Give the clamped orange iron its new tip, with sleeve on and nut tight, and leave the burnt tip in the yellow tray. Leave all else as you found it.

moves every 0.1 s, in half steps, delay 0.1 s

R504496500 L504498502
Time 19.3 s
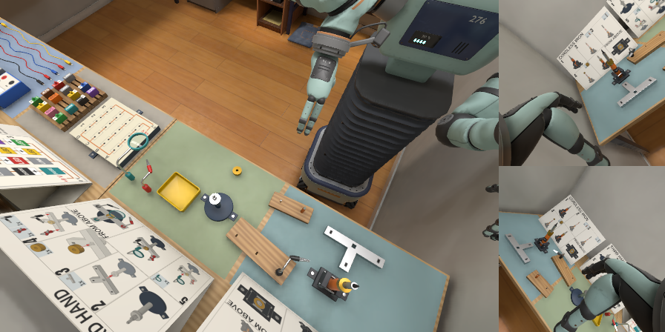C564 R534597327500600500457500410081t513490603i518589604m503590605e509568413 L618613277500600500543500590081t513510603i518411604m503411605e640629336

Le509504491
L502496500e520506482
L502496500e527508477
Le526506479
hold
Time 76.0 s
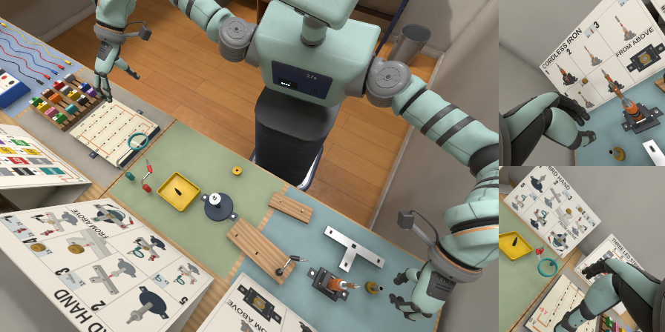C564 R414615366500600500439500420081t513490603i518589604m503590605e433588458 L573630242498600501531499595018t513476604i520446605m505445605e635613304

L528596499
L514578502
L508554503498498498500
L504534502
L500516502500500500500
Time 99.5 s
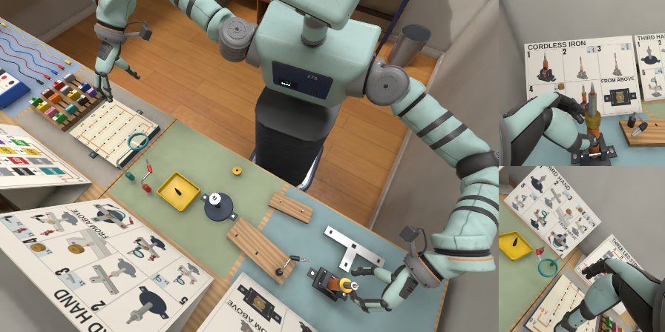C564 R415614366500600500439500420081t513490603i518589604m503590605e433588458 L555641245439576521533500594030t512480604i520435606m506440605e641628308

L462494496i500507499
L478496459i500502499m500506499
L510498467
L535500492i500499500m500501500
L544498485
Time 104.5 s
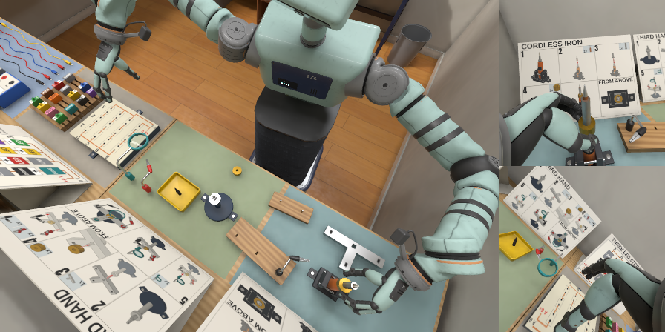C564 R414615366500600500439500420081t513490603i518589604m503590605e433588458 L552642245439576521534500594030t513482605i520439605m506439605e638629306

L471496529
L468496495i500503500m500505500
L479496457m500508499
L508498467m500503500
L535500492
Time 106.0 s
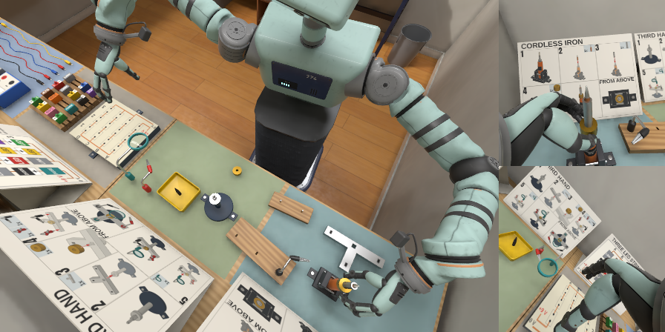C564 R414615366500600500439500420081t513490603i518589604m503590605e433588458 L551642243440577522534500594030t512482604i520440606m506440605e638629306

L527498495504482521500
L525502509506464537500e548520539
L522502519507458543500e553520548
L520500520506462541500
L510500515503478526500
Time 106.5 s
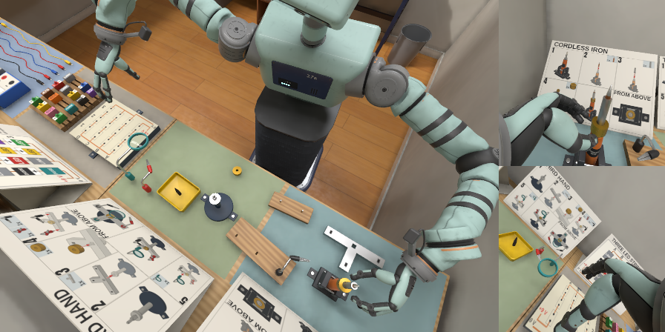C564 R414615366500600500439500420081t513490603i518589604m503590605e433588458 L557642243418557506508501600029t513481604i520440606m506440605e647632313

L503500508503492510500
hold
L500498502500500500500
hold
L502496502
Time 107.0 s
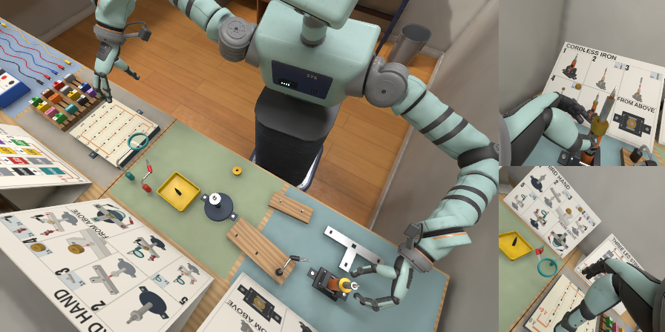C564 R414615366500600500439500420081t513490603i518589604m503590605e433588458 L558642244414550501501500600029t513481604i520440606m506440605e650633317

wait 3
Lt500501500i500498500
Lt500507501i499491501m499508495
Lt500517501i497481501m499520480
Lt500525500i496476499m499521468
Lt500523498i495480497m500514468
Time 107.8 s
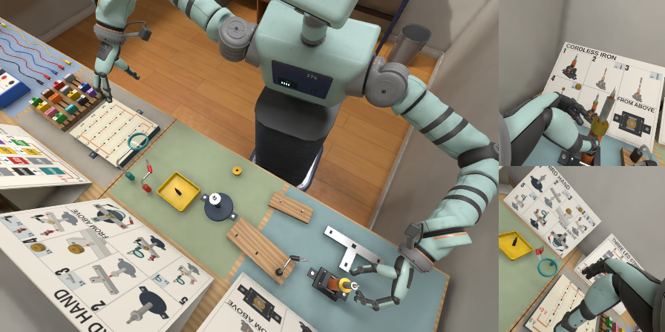C564 R414615366500600500439500420081t513490603i518589604m503590605e433588458 L558642244414550501502500600035t513488605i519431607m505449599e650633317

Li495488497m500505479
Lm501502488
Lm501501493
hold
L498496502t500495501i499506502
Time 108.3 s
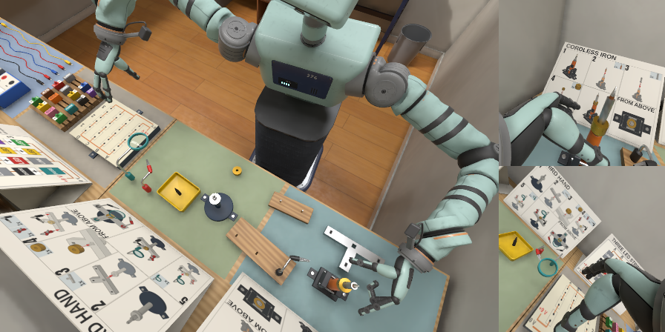C564 R414615366500600500439500420081t513490603i518589604m503590605e433588458 L558642244414550501502500600060t513510603i513410604m505463565e650633317

L490496503t500489501i499511502
L484496502t500487501i500511501
L484496502t500488500i500511500
L486496502t500489500i500510500
L486496500t500488500i500511500
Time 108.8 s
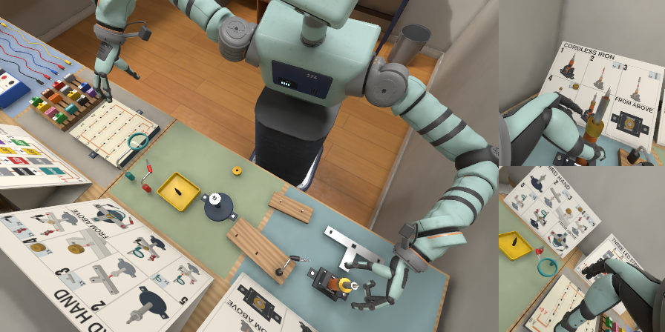C564 R414615366500600500439500420081t513490603i518589604m503590605e433588458 L555642244414550501502500600041t513497605i513423605m506464562e648634315

L490498501t500494500i500511500
L492498501t500496500i500504500
L494496503t500498500i500504500
L496496502t500498500
Lt500497500
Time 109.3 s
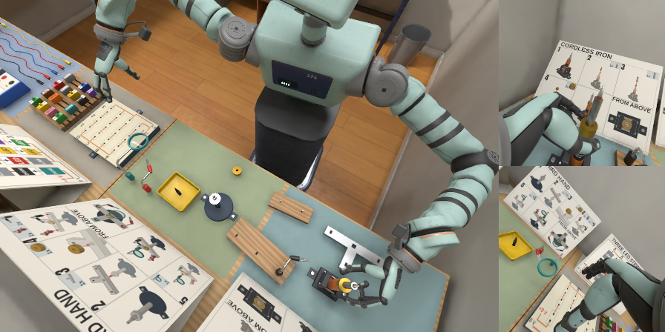C564 R414615366500600500439500420081t513490603i518589604m503590605e433588458 L552642244414550501502500600025t513487605i513435606m506464562e646635314

Lt501492499i501509498
Lt500498500i500501500
Li500499500
hold
Lt500496500i500504500
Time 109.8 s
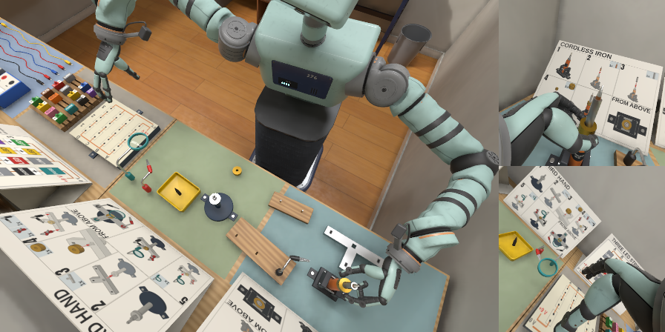C564 R414615366500600500439500420081t513490603i518589604m503590605e433588458 L551642244414550501502500600019t513483604i513439605m506464562e646635313

hold
Lt500495500
Lt499500500i500505500
Li500503500
Lt501484496i502514496m500500499
Lt503469488i504528488m500500497
Lt505459479i507536478
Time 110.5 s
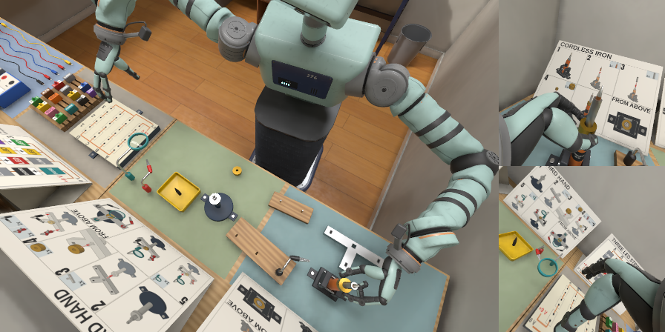C564 R414615366500600500439500420081t513490603i518589604m503590605e433588458 L551642244414550501502500600014t513480605i513444605m506464562e646635313

Lt505461480m500500497
Lt505461480i506536478m500500497
L504496500500512500500
L506496499500532500500i507535479m500500497
L504496496500546500500t505461479
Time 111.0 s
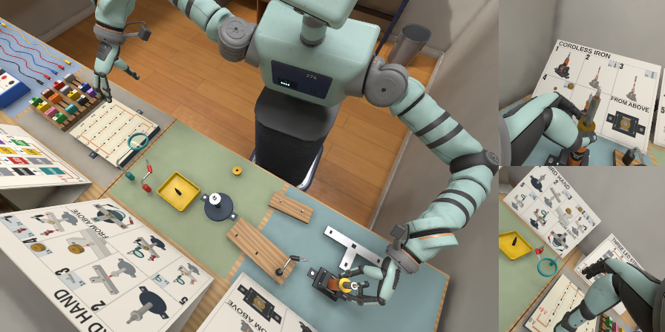C564 R414615366500600500439500420081t513490603i518589604m503590605e433588458 L551642244414550505505500600010t513478604i513446605m506464557e645635313

L505496494500552502500
L505496494500556502500m500500498
L503494494500556502500
L502494496500556500500
L498494498500554500500t502460479i507535480m500499499
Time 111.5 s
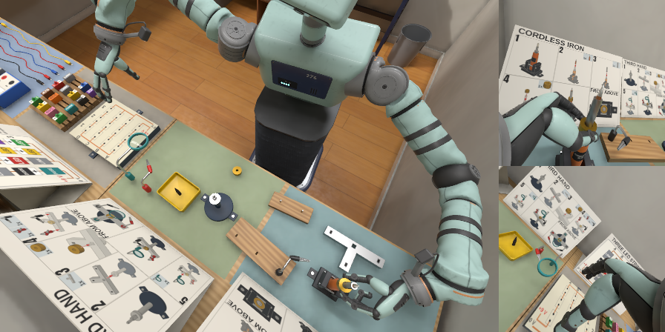C564 R414615366500600500439500420081t513490603i518589604m503590605e433588458 L551642243425550543550500587011t516479605i513446604m506464554e633640306

L498494502500542500500
L499494506500522500500
hold
hold
hold
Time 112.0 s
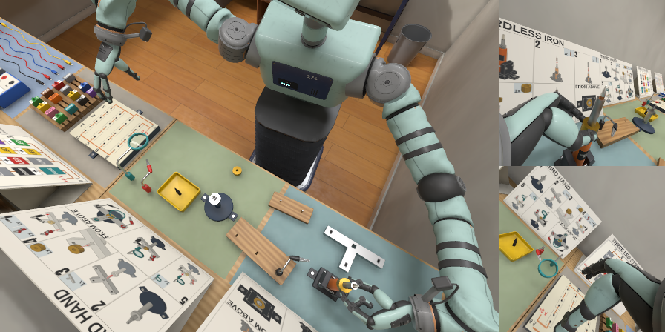C564 R414615366500600500439500420081t513490603i518589604m503590605e433588458 L552642242440549563572500569011t515478604i513446604m506463553e620637299

Lt500478492i504520492
Lt501500500i500501500
Lt500501500i499499500
Lt500502500i499500500
Lt500502500i500500499
Lt501502500i501500500
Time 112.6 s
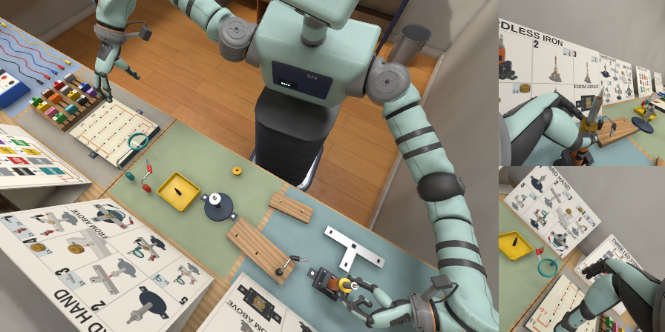C564 R414615366500600500439500420081t513490603i518589604m503590605e433588458 L551642243441550563573500568015t515480605i512442605m506463553e619637299

Lt500508500i501493500m500501503
Lt499505500i501492501m500501506
Lt498503500m500501506
Li499499500m499500505
L504496502500484500500i499502500m499500504
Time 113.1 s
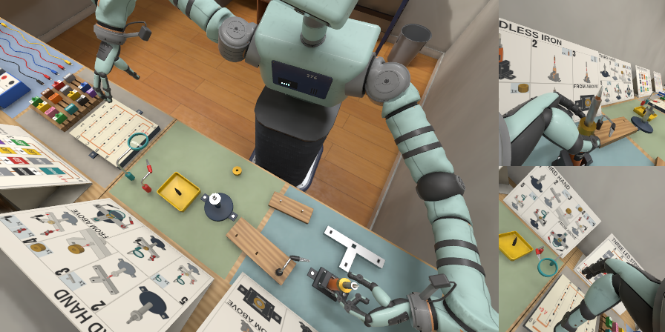C564 R414615366500600500439500420081t513490603i518589604m503590605e433588458 L551642244441550563573500568024t514486605i513435606m506464558e619637299

L506498505500456500500t499499500
L507498509500436500500
L507496511500430500500
L503496510498430500500
L499496510498434500500e559448531
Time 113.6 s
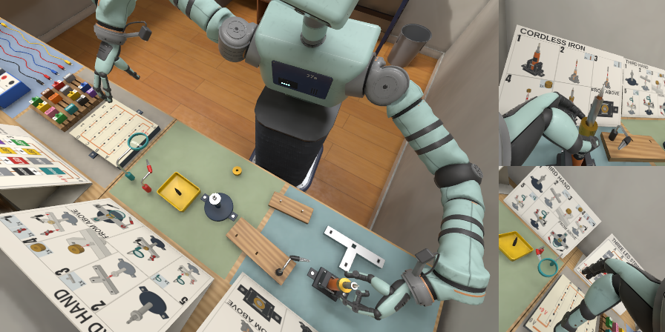C564 R414615366500600500439500420081t513490603i518589604m503590605e433588458 L552642243421551534538499592022t513485605i512437606m505464562e638638308

L499494512498450504500e532460518
L499494508500474504500e511484507
L500496502500490502500e500498500
hold
L502496500
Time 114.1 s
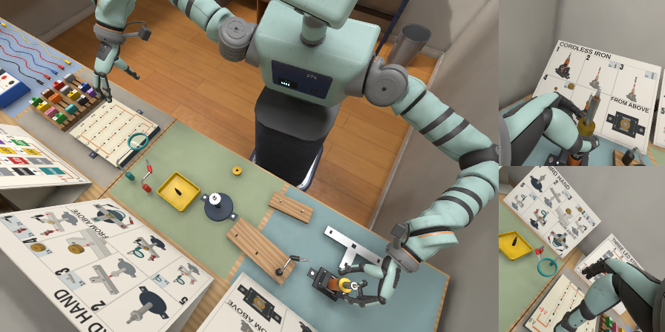C564 R414615366500600500439500420081t513490603i518589604m503590605e433588458 L551642244413550501502500600022t513485605i512437606m505464562e647630313

hold
hold
hold
Lt500495500i500506500
L500496500
Lt500495500i500506500
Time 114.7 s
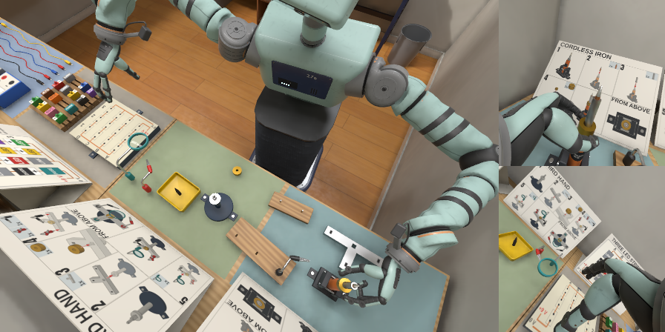C564 R414615366500600500439500420081t513490603i518589604m503590605e433588458 L551642244413550501501500600019t513483605i512439606m505464562e647630313

Lt500495500i500506500
Lt500501500i500506500
Lt500499500i500503500
Lt501484496i502516495m500499499
L502498502t503468487i505529486m500500498
Lt505459479i508538477m500500497
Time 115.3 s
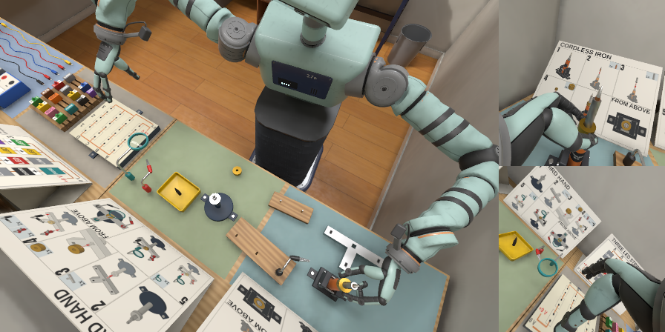C564 R414615366500600500439500420081t513490603i518589604m503590605e433588458 L551642244413550501501500600013t513480605i512445606m505464562e647630313

L502498502500504500500
L504498498500522498500t505461479i507537477m500500497
L507498493500540498500
L505496492500550500500m500500497
L503496494500554502500
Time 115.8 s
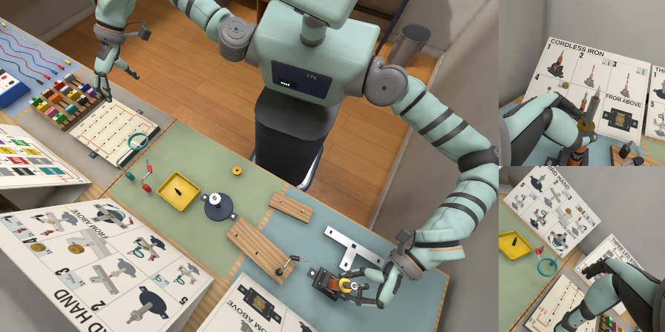C564 R414615367500600500439500420081t513490603i518589604m503590605e433588458 L550642244415551511513500599010t514477604i513446605m505464558e645630311

L505496494500554502500
L507494493500554502500m500500498
L509494491502554502500
L509492489500552502500
L513492489500532500500i507532479m500499498
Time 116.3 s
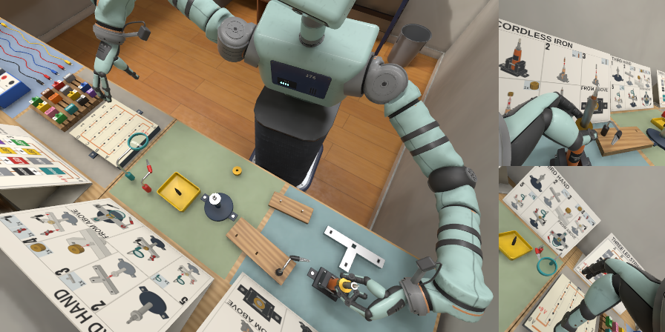C564 R413615367500600500439500421081t513490603i518589604m503590605e433588458 L549642245432550554562500578006t516476604i514451604m505464555e627638302

hold
L517494488500502500500
hold
hold
Lt501471487i505525486
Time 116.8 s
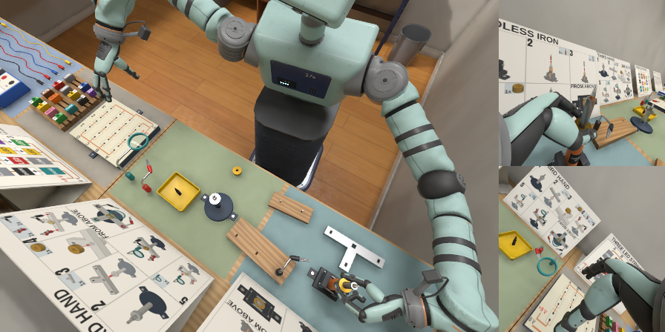C564 R413615367500600500439500420081t513490603i518589604m503590605e433588458 L549642245441550563573501568006t516475604i514452604m505463553e620636299

Lt500489497i501509497
Lt500501500i500499500
hold
Lt499500499i500500499
Lt499500499i500502499
Lt498502499i500499499m500500502
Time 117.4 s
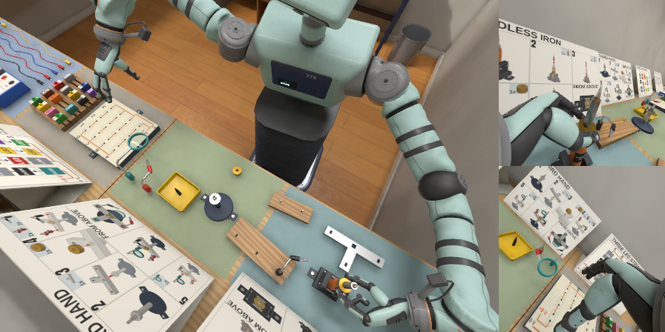C564 R414615366500600500439500420081t513490603i518589604m503590605e433588457 L550642243441550563573500569014t517480604i513445605m505463553e620636298

Lt497507500i500492500m500500505
Lt496507500i500489500m500501506
Lt497505500i500490500m500501506
Lt498501500i499496500m500500505
Lt499499500i499500500
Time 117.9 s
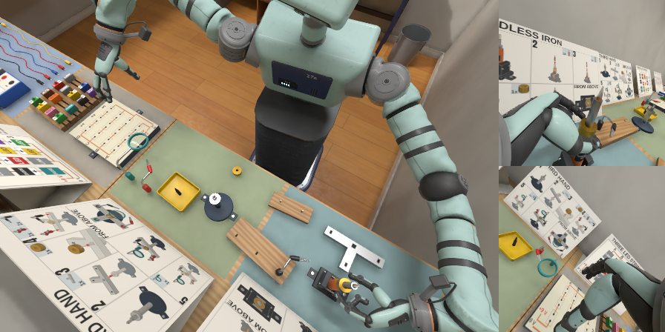C564 R414615366500600500439500420081t513490603i518589604m503590605e433588458 L551642243441550563573500568025t514487604i513435605m505464559e620635298

L502494502e490506497
L504480500i500501500m500500501e485502494
L508464497e481490492
L513444493496498496500e485472490
L517430492491496491500e495456489
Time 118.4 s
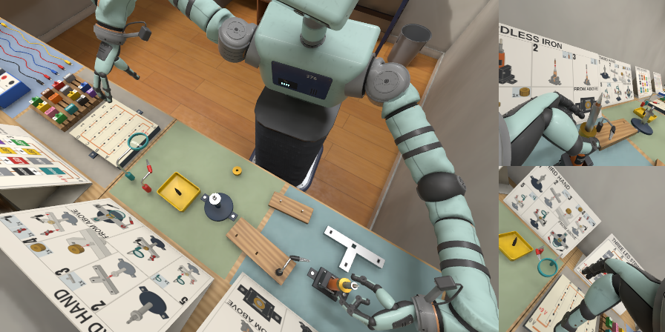C564 R414615366500600500439500420081t513490603i518589604m503590605e433588458 L552638242441550563573500568025t513487604i512435605m505463562e618635298

L520410498482490480500
L525392511473484469500
L532396542468480460500
L533414570466480458500
L529436582470484464500
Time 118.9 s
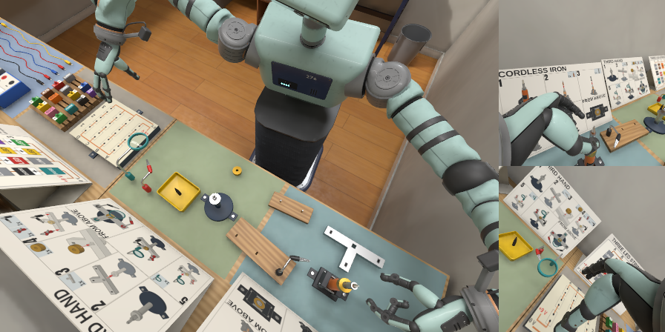C564 R414615366500600500439500420081t513490603i518589604m503590605e433588458 L558615244449573545564498577025t513486604i512435605m505464562e626619299

L526458579477488471500
L522472559486492482500
L516478536493496491500
L508488519498498496500
hold
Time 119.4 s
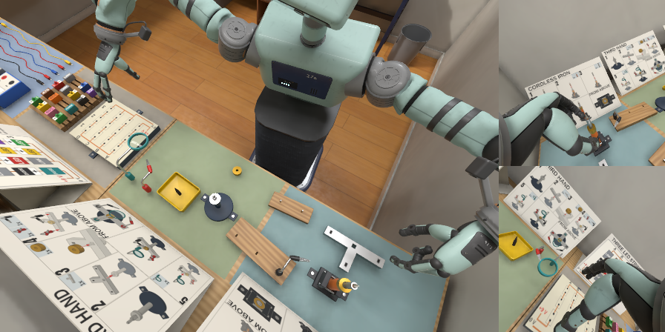C564 R414615366500600500439500420081t513490603i518589604m503590605e433588458 L565604260464590523555501584025t513486604i512435605m505464562e641608308

hold
hold
hold
hold
hold
